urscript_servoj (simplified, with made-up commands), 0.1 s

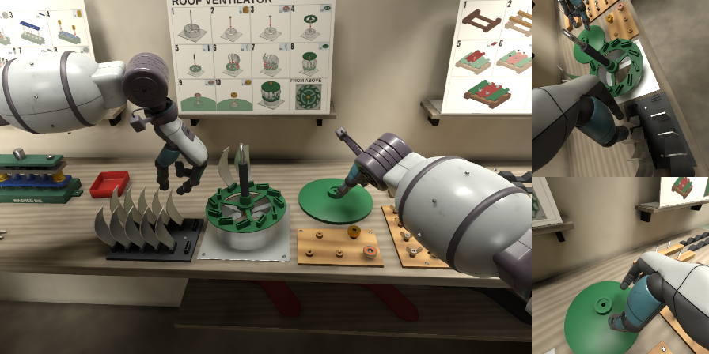R joints 120 46 -88 93 -127 52 -85, 940 -152 69, 22 49 -84, 91 -41 0, 38, tips 21 18 153, 22 98 154, 8 54 93. L joints 135 51 -91 108 91 -83 0, 701 213 125, -15 43 -89, -55 71 44, 6, tips 21 -39 153, 23 -77 155, 9 -55 93. Torso joints 307. Base. Camera 196 -264 574, 75 36 -55, 41 -91 -3
right: servoj([2.0933, 0.7992, -1.5311, 1.6258, -2.2176, 0.9154, -1.4868])
right: rq_move(174)
right: set_thumb([0.021, 0.018, 0.153])
right: set_index([0.022, 0.098, 0.154])
right: set_middle([0.008, 0.054, 0.093])
left: servoj([2.3490, 0.8896, -1.5923, 1.8764, 1.5807, -1.4560, 0.0015])
left: rq_move(241)
left: set_thumb([0.021, -0.039, 0.153])
left: set_index([0.023, -0.077, 0.155])
left: set_middle([0.009, -0.055, 0.093])
set_torso([0.307])
set_base([0.000, 0.000, 0.0000])

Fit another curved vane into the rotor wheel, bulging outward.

right: servoj([2.0919, 0.7996, -1.5316, 1.6259, -2.2188, 0.9145, -1.4861])
right: rq_move(173)
right: set_thumb([0.022, 0.019, 0.153])
right: set_index([0.021, 0.098, 0.154])
right: set_middle([0.008, 0.055, 0.092])
left: servoj([2.3431, 0.9024, -1.6136, 1.8873, 1.5718, -1.4323, -0.0028])
left: rq_move(240)
left: set_thumb([0.022, -0.039, 0.153])
set_torso([0.308])
set_base([0.000, 0.000, 0.0001])
